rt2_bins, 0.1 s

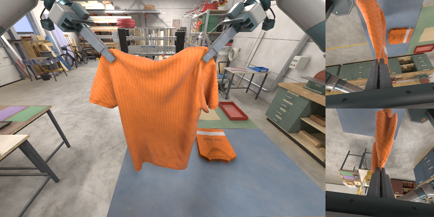R 614 -153 1602, 0 64 -77, -100 -1 0, 3. L 612 181 1601, 0 -64 -77, 100 1 0, 3. Base. Head 0 31. Camera 148 0 1678, 85 0 -53, 0 -100 0

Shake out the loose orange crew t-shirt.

0 123 126 125 123 129 128 248 122 131 125 133 128 129 255 128 128 128 128 128
